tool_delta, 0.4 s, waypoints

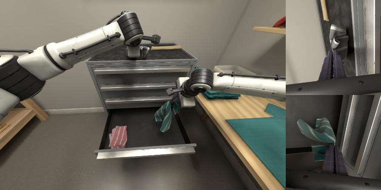R 178 379 401, -3 85 53, -6 -53 84, 2. L -41 128 563, -2 37 93, 3 93 -37, 3. Base. Head -3 40. Camera 1178, 0 64 77, 100 0 0

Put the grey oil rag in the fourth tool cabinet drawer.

R500500500500500500501 L500479479485499500501
